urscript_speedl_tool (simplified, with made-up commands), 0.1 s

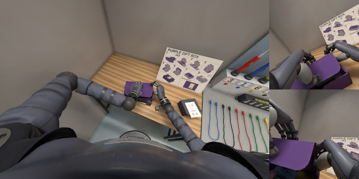R 130 609 398, -57 44 69, 14 -78 61, 8, tips 12 40 121, 19 64 125, 5 63 125, -11 61 122, -28 61 109. L 47 576 341, 26 90 35, -13 40 -91, 50, tips 15 -16 124, 21 -80 126, 4 -81 126, -13 -81 121, -28 -81 109. Base. Head 5 59. Camera 723, 0 86 52, 100 0 0

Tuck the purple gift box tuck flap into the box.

right: speedl(in_tool([-0.080, 0.026, -0.064, -0.07, -0.05, 0.23]), a=5)
right: rq_move(203)
right: set_thumb([0.000, -0.125, 0.017])
right: set_index([-0.002, 0.066, 0.000])
right: set_middle([0.000, 0.076, -0.001])
right: set_ring([0.000, 0.088, 0.000])
right: set_little([-0.010, 0.106, 0.000])
left: speedl(in_tool([0.000, 0.000, 0.000, 0.00, 0.00, 0.00]), a=5)
left: rq_move(129)
left: set_thumb([0.000, 0.000, 0.000])
left: set_index([0.000, 0.000, 0.000])
left: set_middle([0.000, 0.000, 0.000])
left: set_ring([0.000, 0.000, 0.000])
left: set_little([0.000, 0.000, 0.000])
set_base([0.000, 0.000, 0.00])
set_head([0.00, 0.00])
